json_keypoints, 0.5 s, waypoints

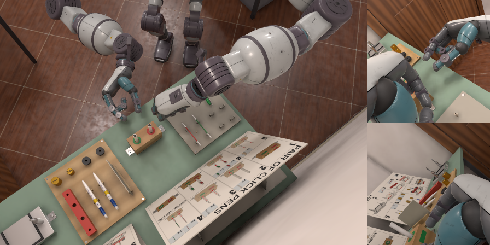R 797 -11 853, 74 67 -5, 67 -74 0, 17, tips 21 32 154, 23 84 155, 9 54 93. L 782 124 868, 1 -1 -100, -46 89 -1, 0, tips 24 -47 133, 28 -67 136, 9 -54 87. Base. Camera 1156 226 1838, -34 -5 -94, -17 99 0
{"right": {"points": [708.2, -92.0, 859.5, 784.4, 2.3, 852.9, 809.3, -25.1, 853.0], "thumb": [21.4, 31.7, 153.5], "index": [22.8, 83.8, 154.9], "middle": [8.5, 54.5, 93.2]}, "left": {"points": [781.3, 125.2, 987.7, 777.6, 132.7, 867.6, 786.7, 114.9, 867.8], "thumb": [24.1, -46.6, 133.1], "index": [28.1, -67.4, 135.5], "middle": [8.8, -53.9, 87.3]}, "base": [0.0, 0.0, 0.000]}

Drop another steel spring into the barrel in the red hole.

{"right": {"points": [708.3, -92.3, 859.2, 784.5, 2.0, 852.6, 809.3, -25.2, 852.6], "thumb": [21.6, 31.7, 153.6], "index": [22.3, 84.1, 155.1], "middle": [8.5, 55.1, 93.1]}, "left": {"points": [839.0, 82.0, 1049.6, 838.8, 85.0, 929.2, 847.9, 67.2, 930.4], "thumb": [24.7, -48.7, 132.3], "index": [28.0, -66.1, 134.5], "middle": [8.8, -54.3, 86.1]}, "base": [-0.1, 0.0, 0.000]}
